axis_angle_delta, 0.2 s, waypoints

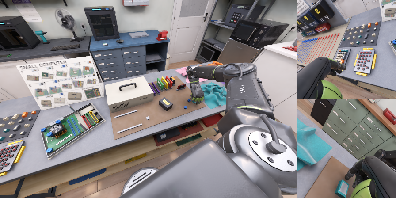R 355 -565 24, 0 0 -100, -99 11 0, 27, tips 15 17 125, 15 76 125, 6 43 74, -10 40 66, -21 39 60. L 349 469 220, 0 0 -100, -82 -57 0, 96, tips 15 12 123, 21 -106 124, 4 -106 125, -13 -107 122, -28 -104 102. Base. Head -28 48. Camera 92 -38 574, 59 -32 -74, -47 -88 0

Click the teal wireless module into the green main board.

right position: 0.0 0.0 0.1; rotation: -0.77 -0.63 -0.13 0.1; gripper: 2.6; thumb: 0.0 0.3 0.0; index: -0.1 -0.2 0.0; middle: 0.1 0.0 0.0; ring: 0.0 0.0 0.0; little: 0.1 0.0 0.0
left position: 0.0 0.0 0.0; rotation: -0.92 0.38 0.00 0.1
